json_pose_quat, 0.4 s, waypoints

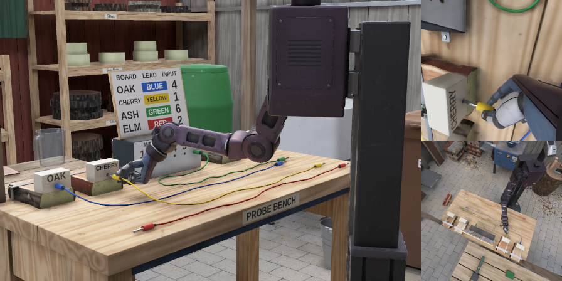R 586 -293 57, 93 32 -21, -14 -21 -97, 2, tips 13 30 104, 13 51 105, 6 38 52, -8 36 47, -18 35 43. Base. Camera -19 1269 478, 21 -96 -19, -98 -21 0
{"arm": {"position": [0.586, -0.293, 0.057], "rotation": [0.482, -0.666, 0.401, -0.404], "gripper": 0.002, "thumb": [0.013, 0.030, 0.104], "index": [0.013, 0.051, 0.105], "middle": [0.006, 0.038, 0.052], "ring": [-0.008, 0.036, 0.047], "little": [-0.018, 0.035, 0.043]}, "base": [0.000, 0.000, 0.000]}

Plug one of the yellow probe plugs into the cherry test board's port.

{"arm": {"position": [0.594, -0.298, 0.058], "rotation": [0.481, -0.663, 0.408, -0.403], "gripper": 0.000, "thumb": [0.015, 0.041, 0.100], "index": [0.015, 0.040, 0.101], "ring": [-0.009, 0.037, 0.047]}}
